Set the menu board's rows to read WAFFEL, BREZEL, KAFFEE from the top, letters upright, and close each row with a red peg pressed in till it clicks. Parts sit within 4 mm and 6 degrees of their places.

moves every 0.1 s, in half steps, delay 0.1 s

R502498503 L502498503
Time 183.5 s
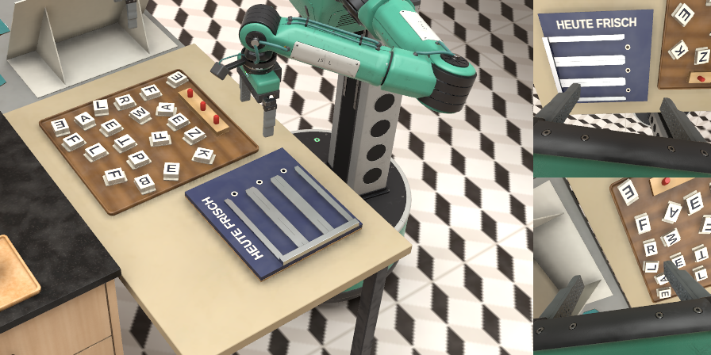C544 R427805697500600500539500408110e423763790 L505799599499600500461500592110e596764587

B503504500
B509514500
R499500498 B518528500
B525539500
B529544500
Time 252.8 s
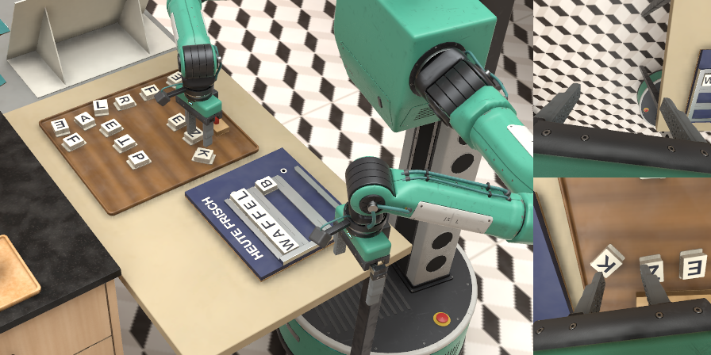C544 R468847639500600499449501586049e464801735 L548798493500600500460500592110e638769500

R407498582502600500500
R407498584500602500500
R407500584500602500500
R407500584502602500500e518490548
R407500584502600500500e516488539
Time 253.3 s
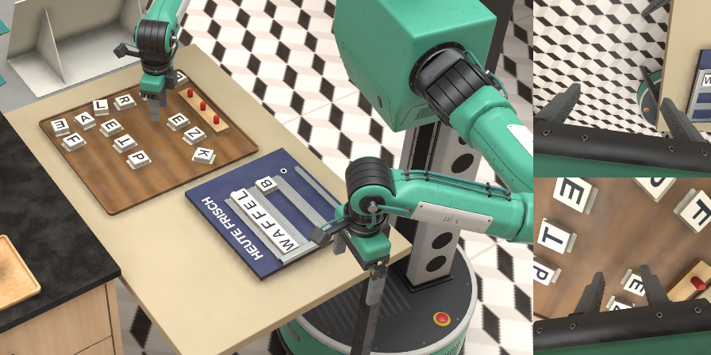C544 R443847661500600499539501592049e470800752 L548798493500600500460500592110e638769500

R409500580500596500500e515492533
R433506562500574500500e510496522
R459510538500546500500e505502509
R483506517502522502500
hold
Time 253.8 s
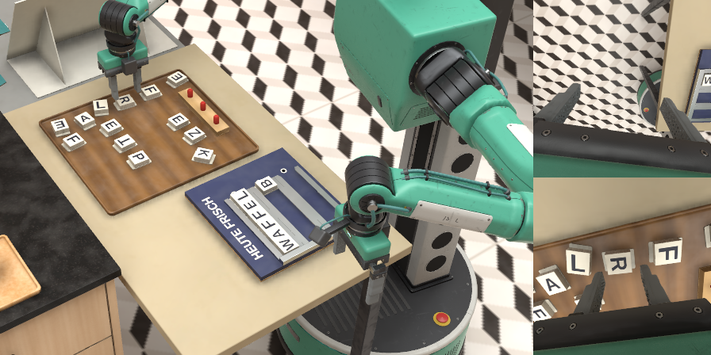C544 R425848676501600499588500548049e472799757 L548799493500600500460500592110e638769500

hold
R502498500500498500500
hold
R500502500
R500516500
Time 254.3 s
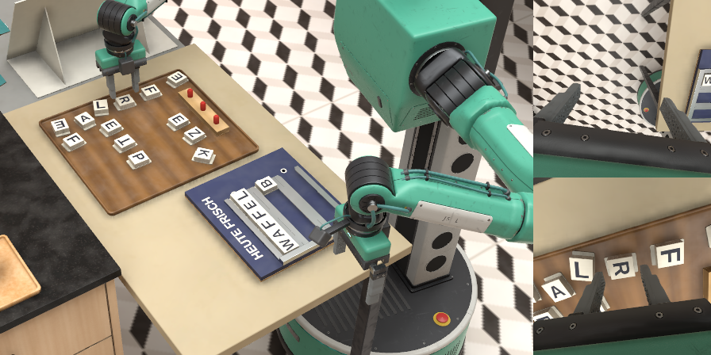C544 R425849676500600499588500547049e472799757 L548798493500600500460500592110e637769500

R500530500
R500530500
R502522500
R502512502
hold
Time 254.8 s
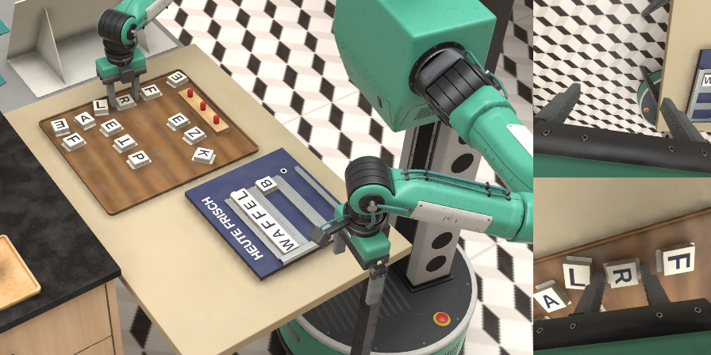C544 R425855676500600500588500547049e473801757 L548798493500600500460500592110e638769500

hold
R502498500500500500479
hold
hold
hold
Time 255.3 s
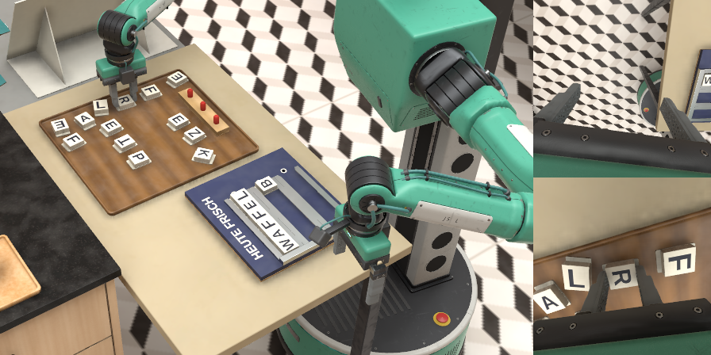C544 R425855676500600500588500547037e473801757 L548798493500600500460500592110e638769500

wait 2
R502472502
R504448501498498500500
R513448492498486500500
R528462480500470500500
R554478458500440500500
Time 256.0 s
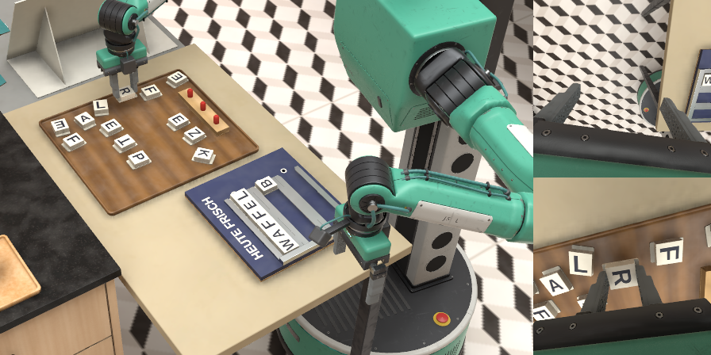C544 R428846674500600499582501557037e472798756 L548798493500600500460500592110e638769500

R575490440500412500500
R587496431500400500500
R589496432500400500500
R591498430498398500500e481500456
R589500432498398500500
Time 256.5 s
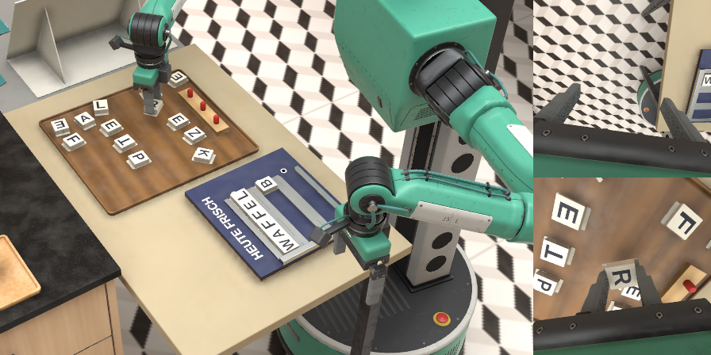C544 R449845656500600500510500600037e468799747 L548798493500600500460500592110e637769500

R589498432498398500500
R587498431498398500500
R589498432500398500500
R589498432500400500500
R589498432498400500500
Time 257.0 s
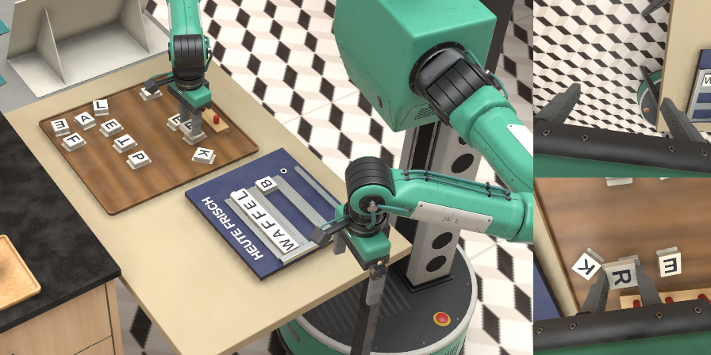C544 R475845635500600500419500559037e463800729 L548799493500600500460500592110e638769500

R586498433498398500500
R586498433498398500500
R586498433500400500500
R588500434500400500500
R584504435498404500500e504490405
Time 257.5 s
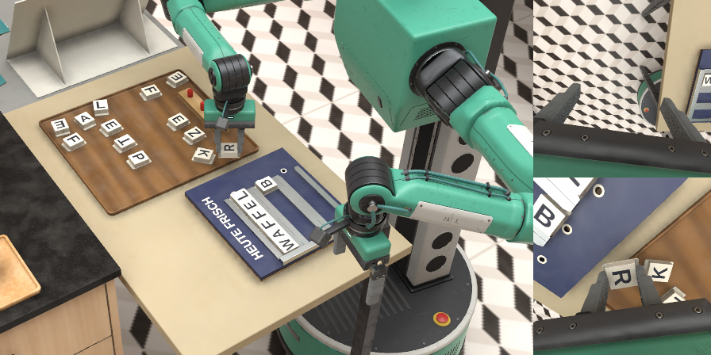C544 R496845619500600500402500479037e461800704 L548799493500600500460500592110e637769500

R563512452498426500500e506494430
R539516470498454500500e508504455
R520512489498478500500e505510481
hold
hold
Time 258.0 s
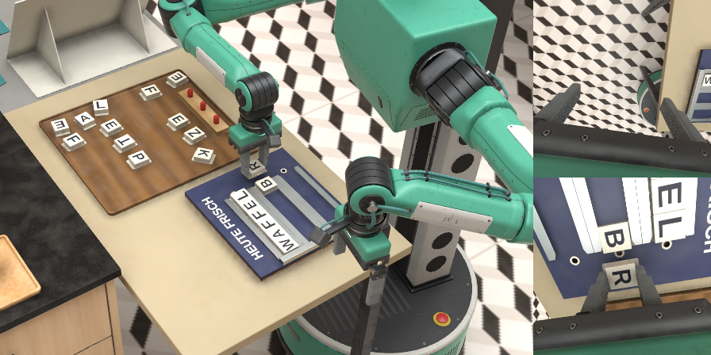C544 R505848611500600499418499443037e462800694 L548798493500600500460500592110e637769500

R500498502500500500500
hold
hold
R502508500
R502518498
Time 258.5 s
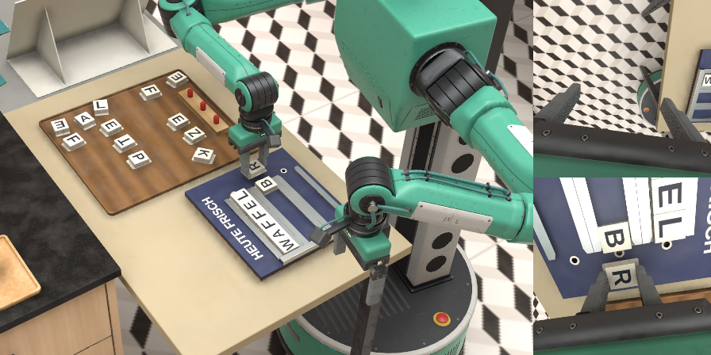C544 R505848611500600499418499443037e462800693 L548798493500600500460500592110e637769500

R505520495
R508512491
R513504484
R520500477
R526500468
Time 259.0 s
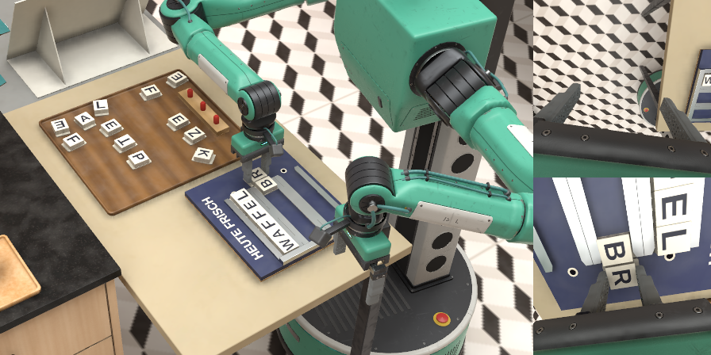C544 R508851607500600499418499443037e464802689 L548798493500600500460500592110e637769500

R526500466
R521498473
R513498484500500500512
hold
R502498500
